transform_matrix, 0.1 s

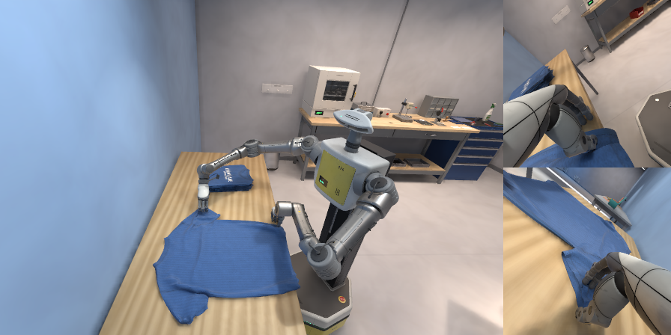R 674 -416 17, 0 0 -100, 37 93 0, 44, tips 14 21 134, 25 81 135, 6 81 135, -11 81 131. L 323 -125 17, 0 0 -100, 38 93 0, 27, tips 15 -29 134, 25 -72 136, 6 -72 135, -11 -74 131. Base. Camera 957 674 963, -41 -76 -50, -90 43 7
right matrix: -0.928 0.373 -0.003 0.674 0.373 0.928 0.001 -0.416 0.003 0.000 -1.000 0.017; gripper: 0.044; thumb: 0.014 0.021 0.134; index: 0.025 0.081 0.135; middle: 0.006 0.081 0.135; ring: -0.011 0.081 0.131
left matrix: -0.926 0.377 -0.003 0.323 0.377 0.926 -0.002 -0.125 0.002 -0.003 -1.000 0.017; gripper: 0.027; thumb: 0.015 -0.029 0.134; index: 0.025 -0.072 0.136; middle: 0.006 -0.072 0.135; ring: -0.011 -0.074 0.131
base: 0.000 0.000 0.000

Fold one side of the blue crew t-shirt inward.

right matrix: -0.928 0.373 -0.002 0.674 0.373 0.928 0.000 -0.416 0.002 -0.001 -1.000 0.015
left matrix: -0.926 0.376 -0.002 0.323 0.376 0.926 -0.003 -0.125 0.001 -0.003 -1.000 0.015; gripper: 0.028; index: 0.025 -0.073 0.136; middle: 0.006 -0.073 0.135; ring: -0.011 -0.073 0.131
base: 0.000 0.000 0.001
